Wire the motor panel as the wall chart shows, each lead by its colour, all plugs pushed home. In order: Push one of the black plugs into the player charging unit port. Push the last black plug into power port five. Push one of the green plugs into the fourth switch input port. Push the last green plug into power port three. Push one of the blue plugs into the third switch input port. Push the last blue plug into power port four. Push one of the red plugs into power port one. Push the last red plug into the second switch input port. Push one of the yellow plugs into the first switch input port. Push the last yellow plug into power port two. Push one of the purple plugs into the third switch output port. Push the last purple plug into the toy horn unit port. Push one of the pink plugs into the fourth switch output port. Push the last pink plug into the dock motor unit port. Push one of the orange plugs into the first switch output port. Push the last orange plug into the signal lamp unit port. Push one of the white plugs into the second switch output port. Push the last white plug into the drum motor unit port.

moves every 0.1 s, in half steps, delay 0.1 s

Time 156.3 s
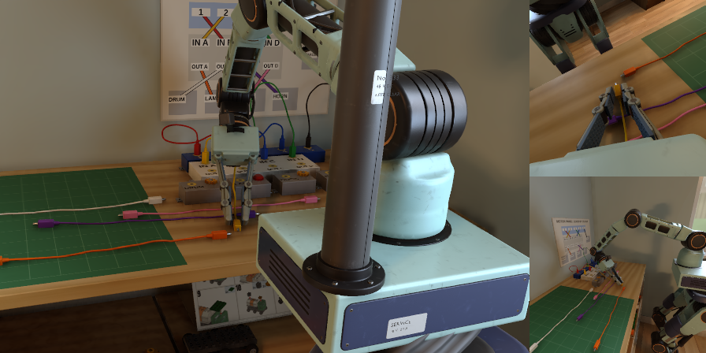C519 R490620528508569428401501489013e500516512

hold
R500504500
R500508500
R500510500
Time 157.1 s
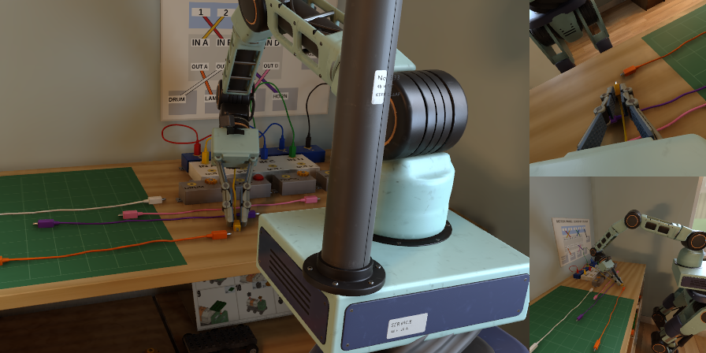C519 R490621528508568427401501489013e500518512

R500508500500500500493
R500508500502500501493
hold
hold
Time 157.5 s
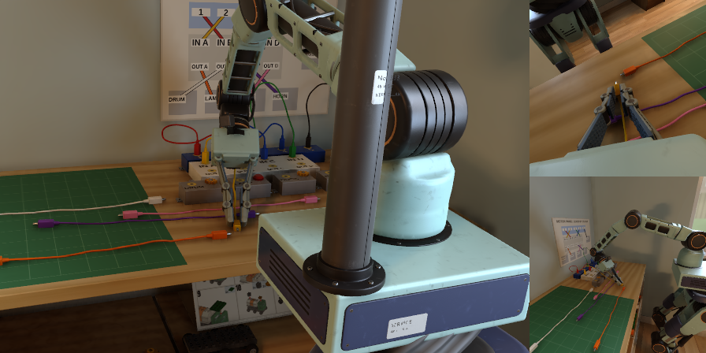C519 R490621528508568428401500489012e500518512

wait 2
R500504500
R499498502
R498488506
R497470510504498501500
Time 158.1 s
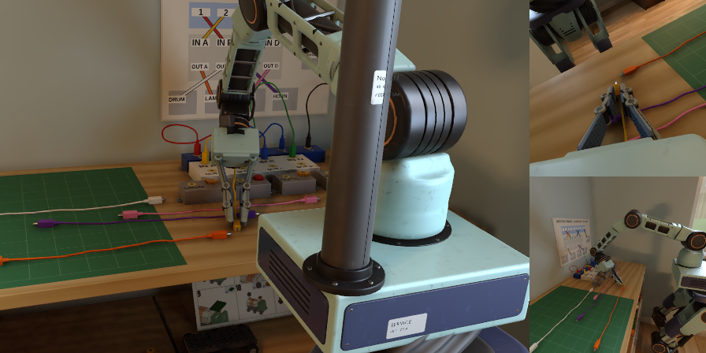C519 R490620528508569428401500489012e500517512

R496456515508496500500
R495446519514494502500
R493438525518490503500
R492434529524486503500e491436458
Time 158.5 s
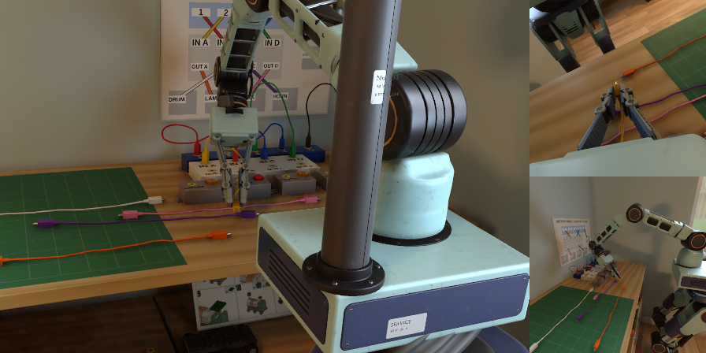C519 R489609533510576436401500485012e501506507

R493434533528484504500e493432450
R497440539531484507500
R504452547531484509500
R509466557531482509500
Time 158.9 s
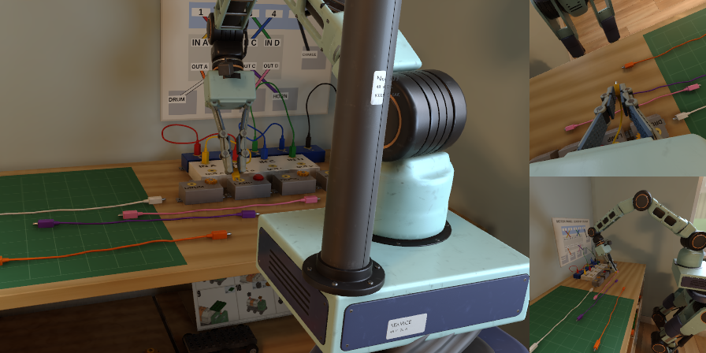C519 R488596541512589456404500473012e501492497

R516484563531484509500
R524496569532484511500
R530502573532484513500
R530506577532484513500
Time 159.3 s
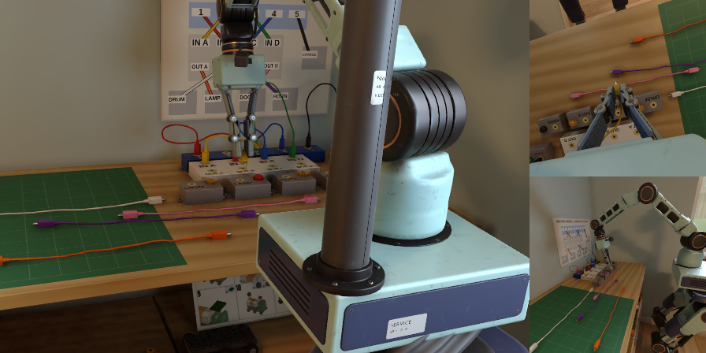C519 R493594556509597479408500461012e506486494

R530508579532482513500
R530508579531482515500
R528508576531484517500
R527510574530484519500
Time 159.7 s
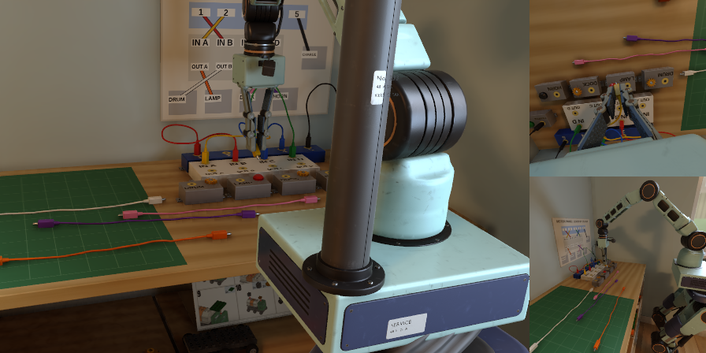C519 R500596574499600503414501449012e513483496

R525510573528484518500
R521512574528484520500
R514516570528484520500
R505520566527484522500
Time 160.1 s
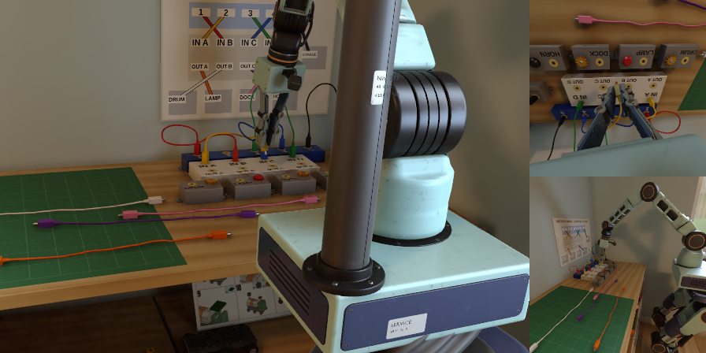C519 R504598590483596522421500438012e524483501

R493522562527482524500
R478522556527482524500
R467518551525484523500
R459514544523486523500
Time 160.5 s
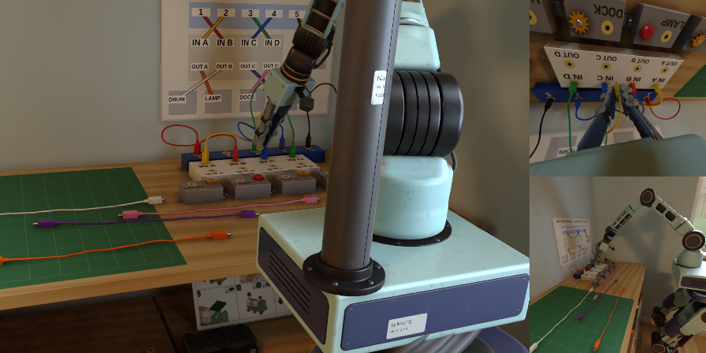C519 R501603602464586536430501429012e539489508

R453510543521486522500
R449506542515488519500
R449506540510492515500
R453508535507496510500
